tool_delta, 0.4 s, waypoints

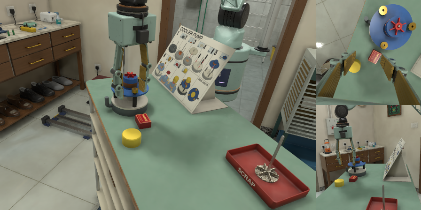R -62 350 701, 1 100 2, 76 -2 65, 82. Camera 499, 4 50 86, 100 -8 0

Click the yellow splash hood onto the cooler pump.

R412443577502499500500
